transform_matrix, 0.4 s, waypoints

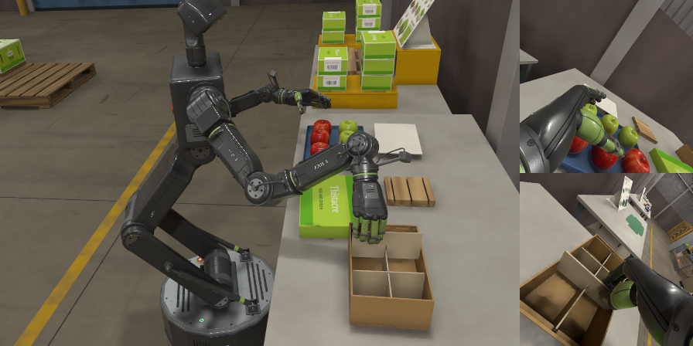R 417 -674 968, -1 -5 -100, -8 -100 5, 0, tips 16 39 124, 22 53 125, 5 52 125, -13 49 121, -28 50 110. L 440 108 994, 31 -92 -22, -94 -28 -18, 96, tips 15 12 123, 21 -106 124, 4 -106 125, -13 -107 122, -28 -104 102. Base. Camera 77 -1564 1693, 7 86 -50, 99 -11 -5
right matrix: 0.996 -0.084 -0.012 0.417 -0.085 -0.995 -0.047 -0.674 -0.008 0.048 -0.999 0.968; gripper: 0.000; thumb: 0.016 0.039 0.124; index: 0.022 0.053 0.125; middle: 0.005 0.052 0.125; ring: -0.013 0.049 0.121; little: -0.028 0.050 0.110
left matrix: -0.103 -0.945 0.311 0.440 -0.262 -0.276 -0.925 0.108 0.960 -0.177 -0.219 0.994; gripper: 0.096; thumb: 0.015 0.012 0.123; index: 0.021 -0.106 0.124; middle: 0.004 -0.106 0.125; ring: -0.013 -0.107 0.122; little: -0.028 -0.104 0.102
base: 0.000 0.000 0.000

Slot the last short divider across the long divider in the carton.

right matrix: 0.996 -0.084 -0.012 0.416 -0.084 -0.995 -0.048 -0.675 -0.008 0.048 -0.999 0.930; thumb: 0.017 0.054 0.119; index: 0.021 0.042 0.121; middle: 0.004 0.050 0.124; ring: -0.012 0.046 0.120
left matrix: -0.105 -0.944 0.312 0.440 -0.261 -0.276 -0.925 0.108 0.960 -0.178 -0.218 0.994
